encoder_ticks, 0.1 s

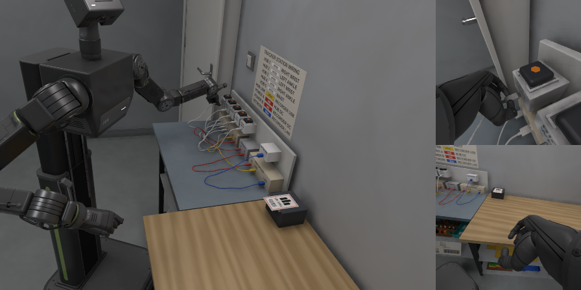R joints -49 38 45 131 94 -69 -9, 271 -320 181, -13 51 -85, 97 26 1, 11, tips 14 22 91, 15 56 91, 5 36 62, -8 34 55, -18 33 50. L joints 6 42 47 65 -2 -68 84, 316 790 122, 43 20 -88, 54 -84 7, 3, tips 15 -28 90, 15 -48 92, 6 -38 53, -9 -36 47, -19 -35 43. Torso joints 781. Base. Camera 670 -906 843, -17 85 -49, 96 25 10
1495,2485,2558,3534,3118,1263,1943,11,14,22,91,15,56,91,5,36,62,-8,34,55,-18,33,50,2118,2526,2578,2786,2020,1278,3000,3,15,-28,90,15,-48,92,6,-38,53,-9,-36,47,-19,-35,43,781,0,0,2048

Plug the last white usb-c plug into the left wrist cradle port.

1496,2486,2557,3534,3117,1263,1944,11,14,22,91,15,56,91,5,36,62,-8,34,56,-17,33,49,2134,2531,2568,2769,2008,1277,3012,0,17,-39,85,18,-37,85,6,-38,52,-9,-37,46,-19,-36,42,781,0,0,2048
